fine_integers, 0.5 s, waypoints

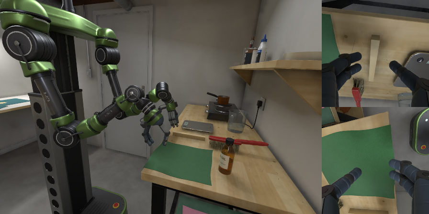R 547 -65 994, 17 4 -98, -98 8 -17, 49, tips 0 -34 146, 12 32 147, -12 32 147. L 566 229 984, 35 0 -94, -2 100 0, 50, tips 0 34 146, 12 -33 146, -12 -33 146. Base. Camera 745 -630 1318, -30 92 -26, 95 32 4
54739,-6489,99379,-20269,21880,-1339,4945,0,-3409,14557,1151,3246,14677,-1152,3246,14677,56647,22873,98387,-279,27845,-11,5000,0,3431,14556,1152,-3279,14645,-1151,-3279,14645,0,0,0

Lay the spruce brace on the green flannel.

53031,-7951,98187,-21753,22671,-1,4987,0,-3374,14564,1151,3272,14681,-1152,3272,14681,56722,22709,98330,-147,27930,32,5029,0,3430,14518,1151,-3255,14660,-1152,-3256,14660,0,-4,-5
